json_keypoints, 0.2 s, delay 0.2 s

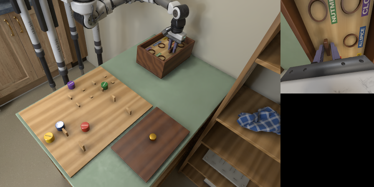R 655 260 105, 0 0 -100, -100 8 0, 23. Base. Camera 1053 -613 770, -37 54 -76, 78 62 7
{"arm": {"points": [655.1, 259.6, 224.6, 676.8, 258.1, 104.6, 633.7, 261.5, 104.5]}, "base": [0.0, 0.0, 0.000]}

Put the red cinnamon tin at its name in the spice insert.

{"arm": {"points": [654.9, 258.9, 249.6, 676.6, 257.2, 129.6, 633.4, 260.5, 129.6]}}
